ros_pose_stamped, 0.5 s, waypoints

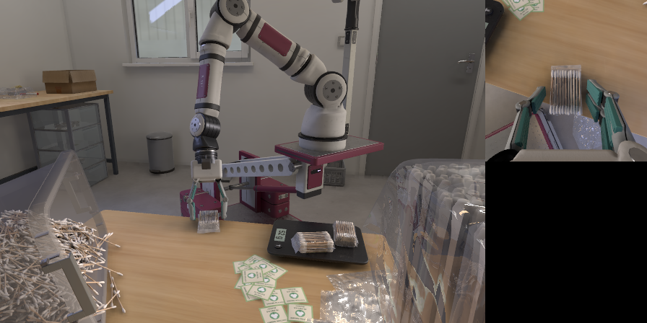R 402 -485 29, 42 -21 -88, -45 -89 0, 71. Camera 1143 -848 429, -80 52 -29, 54 84 -1
pose: {position: {x: 0.4022, y: -0.4845, z: 0.0290}, orientation: {x: 0.944, y: -0.227, z: 0.234, w: 0.057}}
gripper: {position: 0.0709}

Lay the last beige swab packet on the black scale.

pose: {position: {x: 0.4017, y: -0.4836, z: 0.0292}, orientation: {x: 0.943, y: -0.231, z: 0.233, w: 0.058}}
gripper: {position: 0.0369}
